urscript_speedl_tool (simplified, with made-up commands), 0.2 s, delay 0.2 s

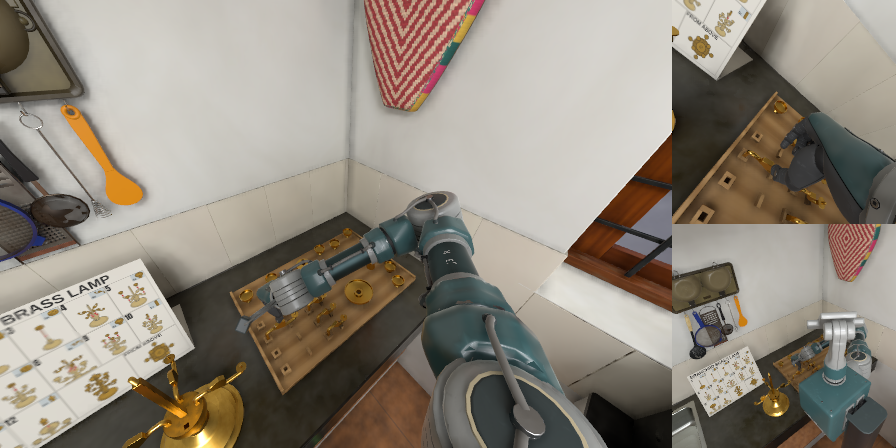R -173 580 337, 0 100 0, -69 0 72, 16, tips 15 25 124, 15 69 126, 6 43 74, -10 40 66, -22 39 60. Base. Head -40 38. Camera 699, 0 62 79, 100 0 0

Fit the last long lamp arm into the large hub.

speedl(in_tool([-0.002, 0.000, 0.035, 0.00, 0.00, 0.00]), a=5)
rq_move(213)
set_thumb([0.000, 0.000, 0.000])
set_index([0.000, 0.000, 0.000])
set_middle([0.000, 0.000, 0.000])
set_ring([0.000, 0.000, 0.000])
set_little([0.000, 0.000, 0.000])
set_base([0.000, 0.000, 0.00])
set_head([0.00, 0.00])
